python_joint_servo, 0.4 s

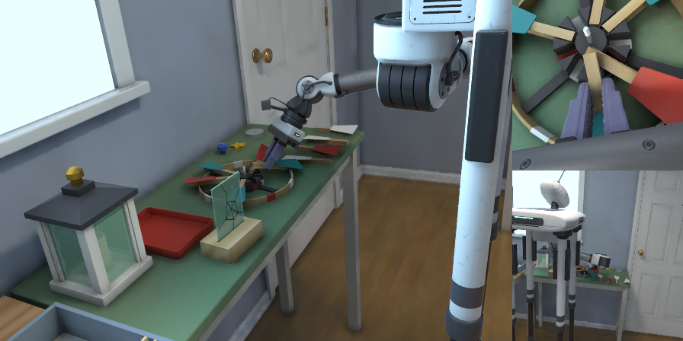R joints 100 84 -104 113 -74 50 -47, 654 -198 47, 42 47 -78, 76 -65 1, 11. Torso joints 656. Base. Camera 62 858 565, 47 -79 -40, -88 -47 -11
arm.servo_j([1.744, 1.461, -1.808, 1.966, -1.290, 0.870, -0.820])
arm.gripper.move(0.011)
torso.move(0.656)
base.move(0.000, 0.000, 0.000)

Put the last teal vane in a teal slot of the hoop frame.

arm.servo_j([1.693, 1.487, -1.834, 1.945, -1.318, 0.882, -0.769])
arm.gripper.move(0.000)
torso.move(0.655)
